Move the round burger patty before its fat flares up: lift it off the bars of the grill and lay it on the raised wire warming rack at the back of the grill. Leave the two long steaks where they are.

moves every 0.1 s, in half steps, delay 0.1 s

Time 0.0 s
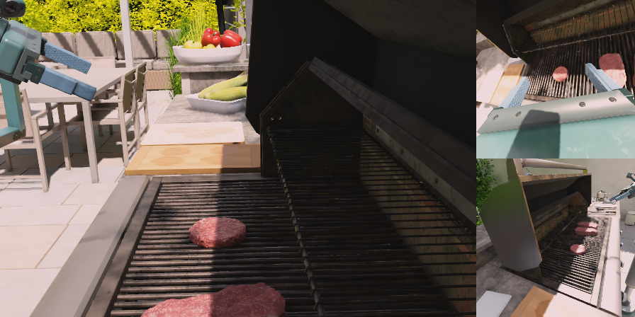C518 R445525432579549538531521407110

hold
R507506504500502503500
R520516511500504506500
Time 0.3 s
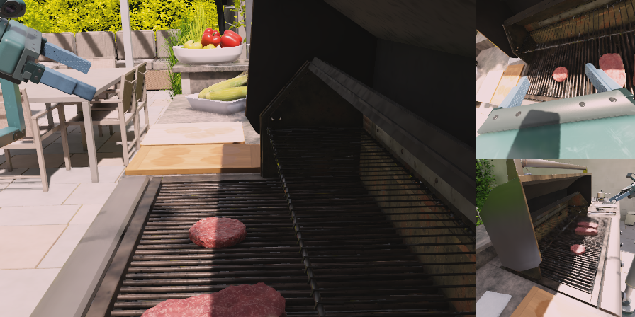C518 R445525432579549538531521407110

R536530523500506508500
R549542533499508510500
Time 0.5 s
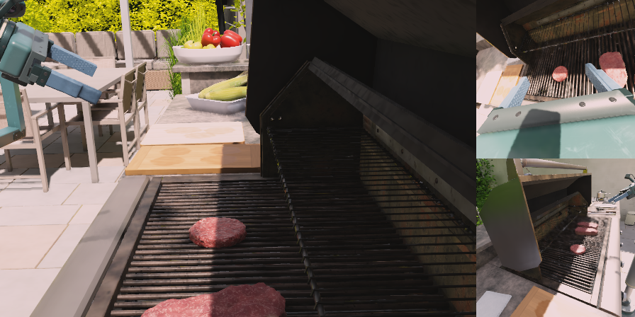C518 R446526432578550537530521407110

R557556541497510511500
R563566544497512511500
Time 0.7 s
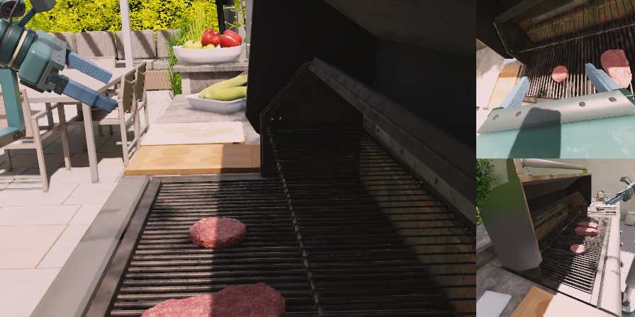C518 R451530436578553535527522406110

R560574547496514513500
R556580548495514511500
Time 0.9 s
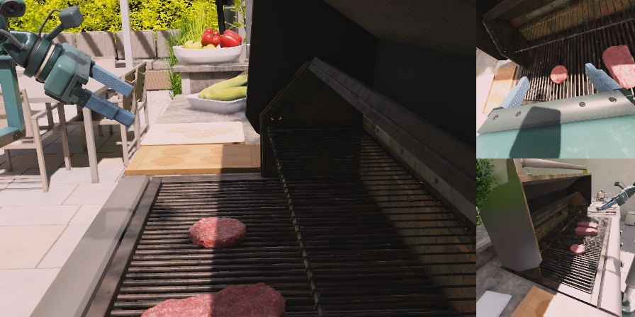C518 R459539441576557530521522405110

R550582548493512510500
R548586549492510509500
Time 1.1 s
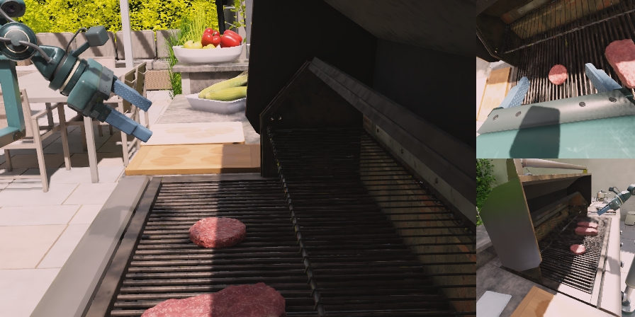C518 R464547446575561525515521403110

R542590549492510506500
R535594547490510504500
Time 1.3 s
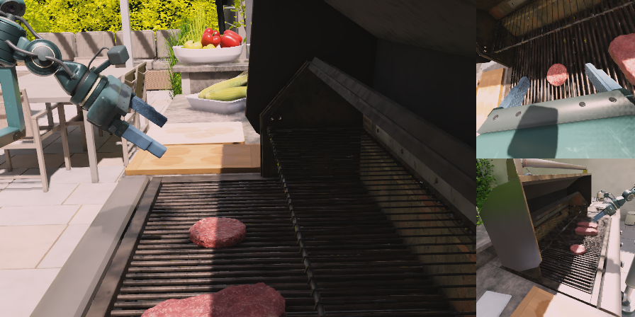C518 R469555451574564520511518402110

R529594545489510503500
R525594543489508503500
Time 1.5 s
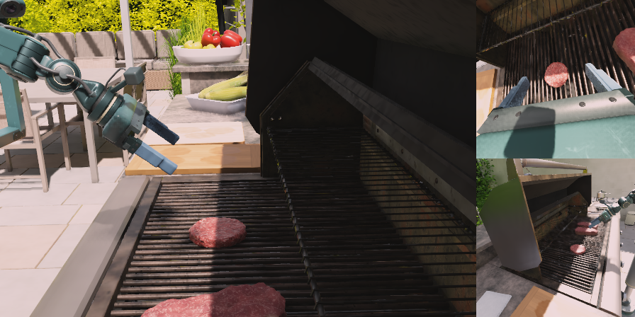C518 R472565456574565515507515401110

R521596542489506500500
R516598541487506499500
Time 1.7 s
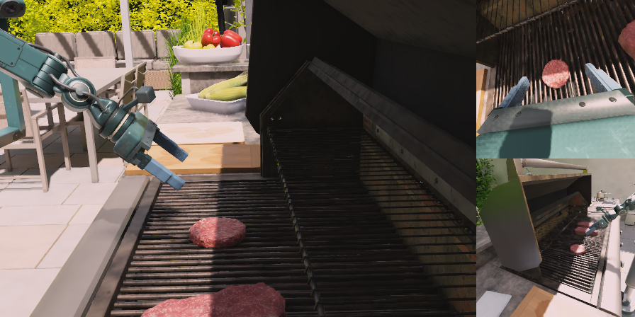C518 R475575460574567511504511401110

R511596535487504499500
R506588531490504499500
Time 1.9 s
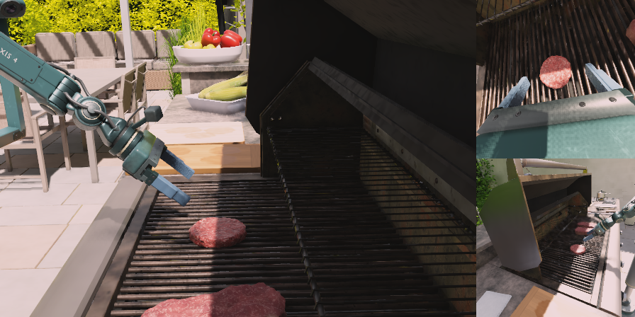C518 R477585464574567506502506400110

R503574523491502497500
R502556518493500499500
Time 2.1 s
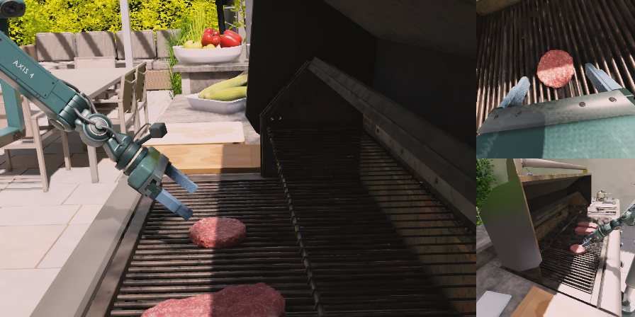C518 R477593467575566503501503400110

R500534511496500499500
hold
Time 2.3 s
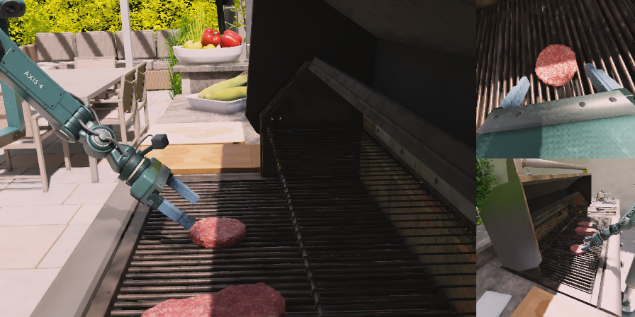C518 R477598468575566501501500400110

hold
hold
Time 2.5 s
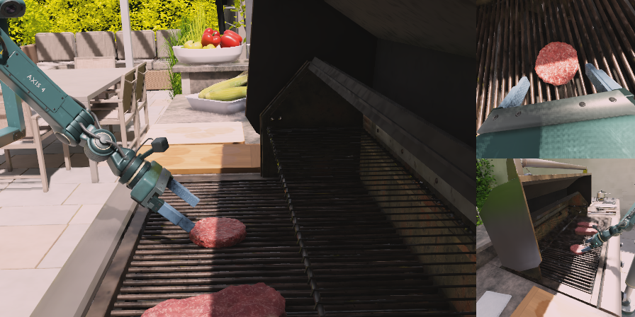C518 R477599469575566501501500400110

R508514500500502500500
R517530500500504500500
